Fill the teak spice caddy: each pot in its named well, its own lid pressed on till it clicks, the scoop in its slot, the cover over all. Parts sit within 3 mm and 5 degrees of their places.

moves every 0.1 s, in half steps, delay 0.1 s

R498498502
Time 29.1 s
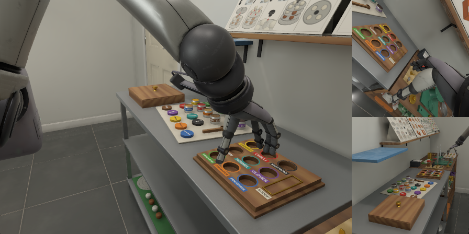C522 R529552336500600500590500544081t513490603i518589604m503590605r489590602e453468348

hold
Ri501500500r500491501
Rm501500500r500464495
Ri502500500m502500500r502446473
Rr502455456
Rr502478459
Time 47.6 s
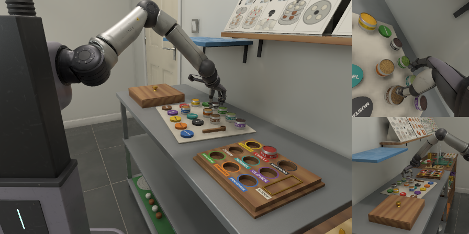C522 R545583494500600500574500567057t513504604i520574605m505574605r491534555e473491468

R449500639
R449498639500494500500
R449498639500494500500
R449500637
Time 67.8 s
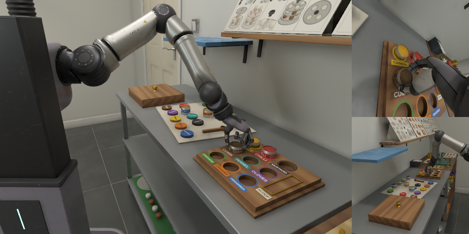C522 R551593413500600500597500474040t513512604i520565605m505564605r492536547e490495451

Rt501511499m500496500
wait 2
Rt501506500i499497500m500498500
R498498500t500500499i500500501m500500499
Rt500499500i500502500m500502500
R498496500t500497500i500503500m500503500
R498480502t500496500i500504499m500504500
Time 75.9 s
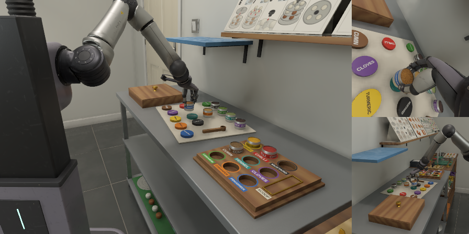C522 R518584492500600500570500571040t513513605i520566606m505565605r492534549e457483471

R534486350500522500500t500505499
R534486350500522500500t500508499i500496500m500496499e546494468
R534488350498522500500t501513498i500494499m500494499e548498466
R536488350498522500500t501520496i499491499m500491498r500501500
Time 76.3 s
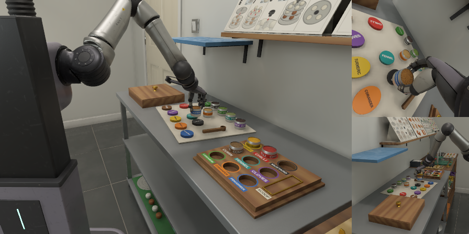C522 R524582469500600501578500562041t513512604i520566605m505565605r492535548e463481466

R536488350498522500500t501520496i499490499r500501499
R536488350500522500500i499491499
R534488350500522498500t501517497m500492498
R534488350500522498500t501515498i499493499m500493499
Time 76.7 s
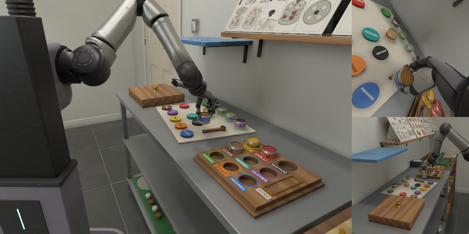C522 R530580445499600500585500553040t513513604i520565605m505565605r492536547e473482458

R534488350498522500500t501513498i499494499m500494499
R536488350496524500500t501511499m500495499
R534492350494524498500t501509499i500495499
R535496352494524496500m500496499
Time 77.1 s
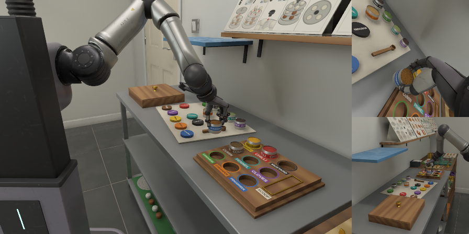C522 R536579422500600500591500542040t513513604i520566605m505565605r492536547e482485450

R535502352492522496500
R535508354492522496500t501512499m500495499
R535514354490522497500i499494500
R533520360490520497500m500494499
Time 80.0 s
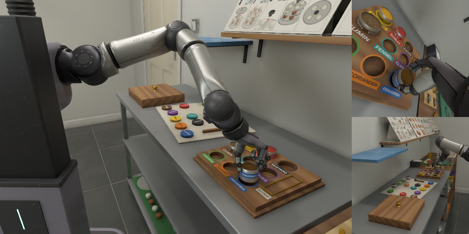C522 R548588373502599488598500518041t513513604i520566605m505565605r492536548e501508431

R498512508r500500499
R498514504508500500500t501512498i499494499m500494499
R498514498514500499500t500510498i499495499m500495499
R498516494518500501500m500496499
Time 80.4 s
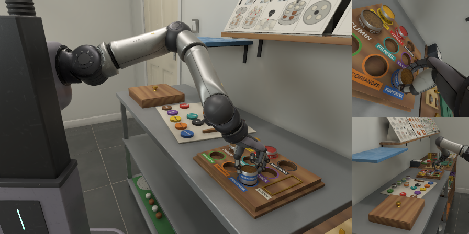C522 R548590374502599490598500518040t513513604i520566605m505565605r492536547e502510430

R498518494518500501500t500510499
R500512496t501512499i500494500m500494499
R498506498508500500500t501514498i500493499
Rt501515497m500493498
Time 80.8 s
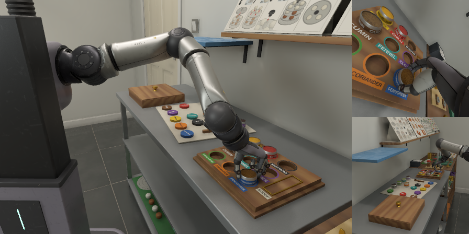C522 R548593373501600499598499518040t512513604i520566605m505565605r492536547e503513427

Rt501513498m500494499
Rt501511499i499494500
Rm500495499
Rt501508499i499496499m500496499
Rt500503500i500498500m500499500
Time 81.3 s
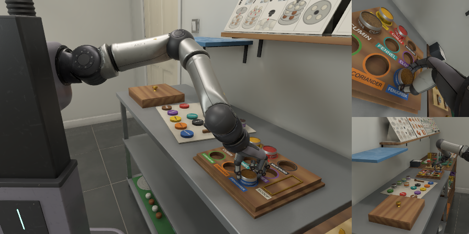C522 R548593373501600500598499518040t513513604i520566605m505565605r492536547e503514427

R498498502t500499500i500501500m500501500
Rt500498500i500502500m500502500
R498494502t500497500i500503500m500503500
R498480502t500496500i500504500m500504500
R498464504t500494500i500506500m500507500r500499504
R499450516r500498505
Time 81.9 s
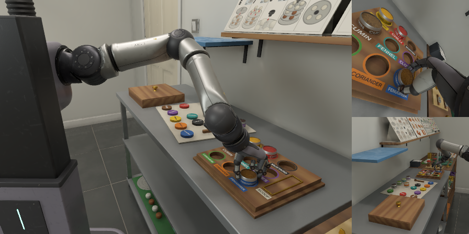C522 R548592373502600500598499518048t512509605i520570606m505570606r492536547e503513427

R500446532500498502500r500498506
R501456562500494502500r500499505
R501472590500492502500
R502486618500490502500r500500502
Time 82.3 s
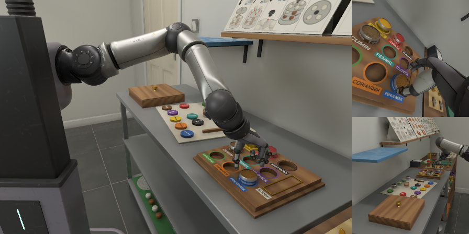C522 R549584379501600500598499519057t512505605i520574606m505574606r492534554e500506433

R503494636500488502500
R503496646500488502500
R502498648500488500500
R502498650500486500500
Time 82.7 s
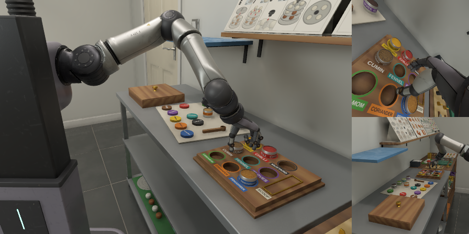C522 R549584399500600500597500525057t512505605i520574606m505574606r492534555e494497444

R502498650500486500500
R502498648500486500500
R502498648500488500500
R502498648500488500500
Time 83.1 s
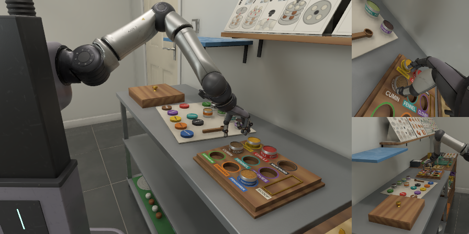C522 R550584423500600500595500532057t512505605i520574606m505574606r492534555e486492453

R502498648500488500500
R504498648500488500500
R504498648502488500500
R504500648502488500500
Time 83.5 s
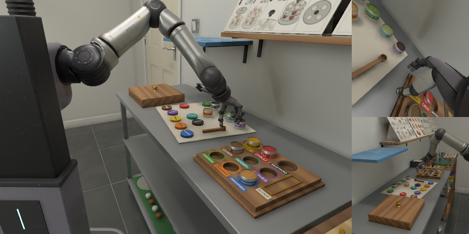C522 R551584446500600499593500538057t512505605i520574606m505574606r492534555e480491461

R502498648502486500500
R502498648500486500500
R502498648500488500500
R502498648500488500500
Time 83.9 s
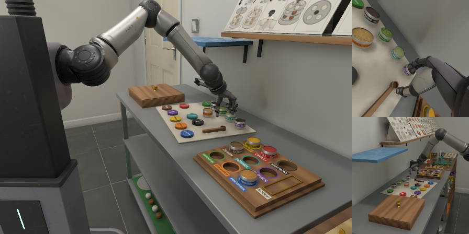C522 R551584469500600500590500544057t512505605i520574606m505574606r492534555e476491466

R502498648500488500500
R504498648500488500500
R504498648502488498500
R504500648502488500500
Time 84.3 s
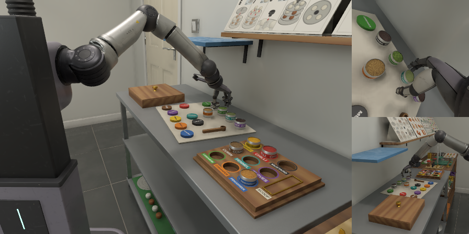C522 R552584493500600499587501550057t512505605i520574606m505574606r492534555e473498473

R501500644502488500500
R501506632500488500500
R500512614500490500500
R498522584
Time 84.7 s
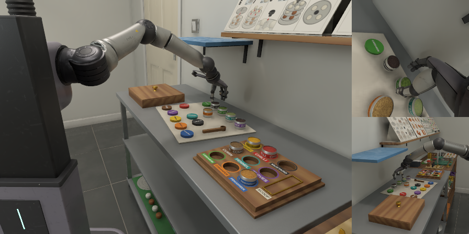C522 R553584515500600499583500556057t512505605i520574606m505574606r492534555e470511481

R499528554502496500500
R497524528
hold
hold
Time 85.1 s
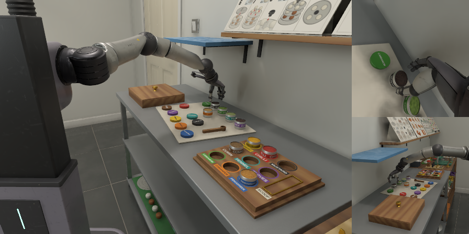C522 R553588524500600500582500558057t512505605i520574606m505574606r492534555e471518482

hold
hold
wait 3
R498496496
hold
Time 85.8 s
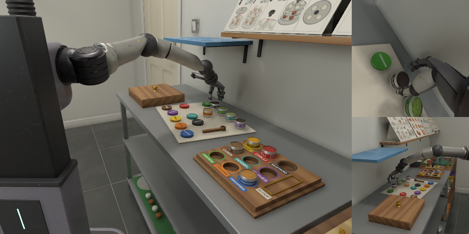C522 R553589524500600500582500558057t512505605i520574606m505574606r492534555e471518482

hold
hold
R500510498
R500520498
R500526496
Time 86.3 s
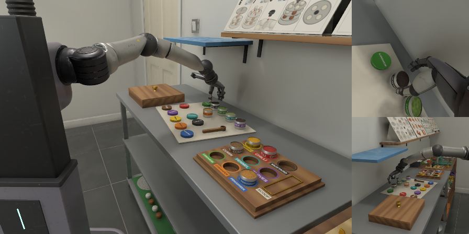C522 R553589524500600500582500558057t512505605i520574606m505574606r492534555e471519482

R500524496
R498516496
R498508498
hold
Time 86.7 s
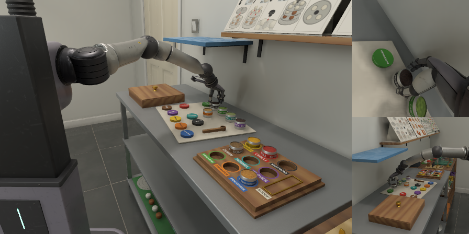C522 R553593524500600500582500558057t512505605i520574606m505574606r492534555e472521482

hold
hold
Rt500505500i500496500m500495500
hold
Ri500496500m500495500
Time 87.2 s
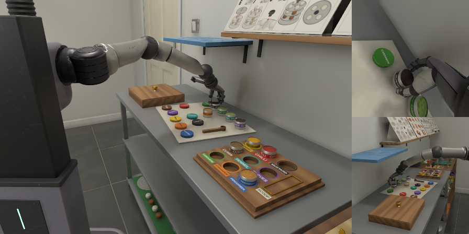C522 R553594524500600500582500558053t512507605i520572606m505572606r492534555e472521482

Rt500504500i500495500m500495500
Rt500504500i500495500m500495500
Rt500504500
Rt500503500m500498499
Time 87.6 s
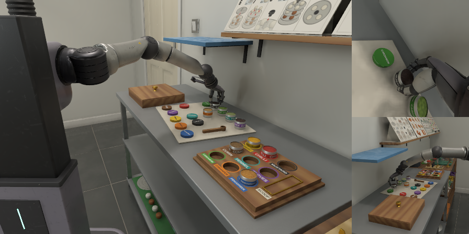C522 R553594524500600500582500558043t513511605i520566606m505566606r492534555e472521482

Rt501511498i499496499m500495498r500500499
Rt501519497i499492499m500491498r500500497
Rt501521496i499490499m500490498
R498488496t501521495i499488498m500488497
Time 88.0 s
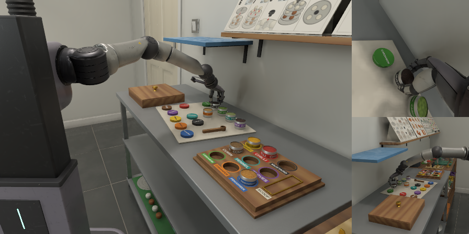C522 R553594524500600500582500558040t513514604i520565605m505566605r492534553e472521482

R500470494t501519496i499489498r500500498
R503448482500502500500t501516497i499492499m500491498r500500498
R506428464500506500500t501513498i499494499m500493498r500500498e494442490
R511426439500510500500t501510499i499495500m500494499r500500498
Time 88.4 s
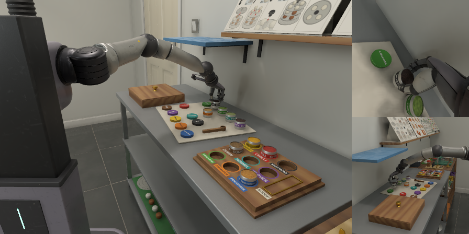C522 R554588522500600500582500557040t513513604i520565605m505565605r492534551e471516482

R516442415500512500500t500508499i500496499m500495499r500500498
R522464391500516500500t500507499i500497499m500496499r500501498
R527484368500520500500t500506499r500501499
R531492356500522500500t500508499i499497500
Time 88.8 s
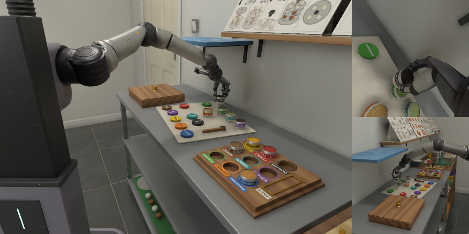C522 R557580507500600500586500550041t513512604i520565605m505565605r492534548e472506478

R532496348498522500500t500513499i499495500m500494499r500501500e537454448
R530496346498522500500t501518497i499492499m500492498r500501499
R530498344498522500500t501518497m500491498
R530498344500524500500t501515497m500492498r500501499
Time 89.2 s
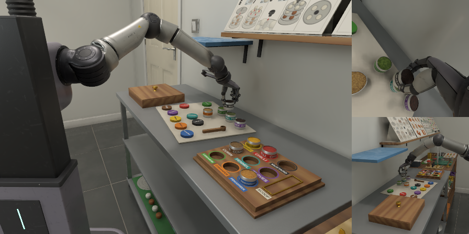C522 R563580483500600500592500539040t512513604i520565605m505565605r492536548e478499470

R532498346500524500500t501513498i499494499m500493498
R532498346500524500500t501511499i499495500m500494499
R532498346500522500500t500510499i500496500m500495499e543496440
R532498346500522500500t500509499e545502440
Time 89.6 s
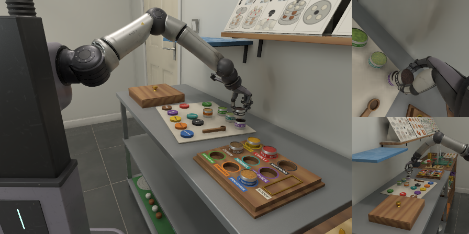C522 R568580459500600500596500527040t513513605i520565606m505565605r492536547e484497461

R532498346500522500500e543508440
R532498346498524500500t500508499i499497499m500496499e543518444
R532498348494524498500t500507499r500500501
R530498348492524498500t500506499r500499501
